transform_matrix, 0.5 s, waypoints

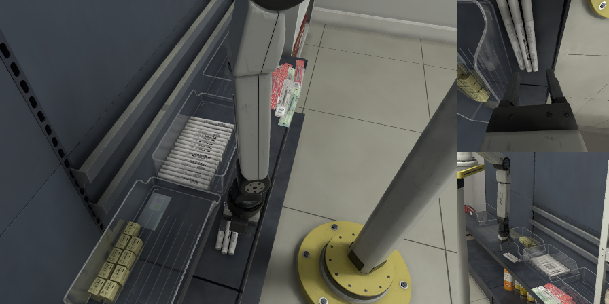R 389 -108 67, 11 -5 -99, -78 62 -12, 44. Camera 574 198 719, -31 -58 -75, -89 46 1
matrix: -0.620 -0.776 0.115 0.389 -0.784 0.620 -0.046 -0.108 -0.036 -0.118 -0.992 0.067; gripper: 0.044

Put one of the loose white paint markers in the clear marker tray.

matrix: -0.620 -0.776 0.115 0.397 -0.784 0.620 -0.045 -0.114 -0.037 -0.118 -0.992 0.026; gripper: 0.000
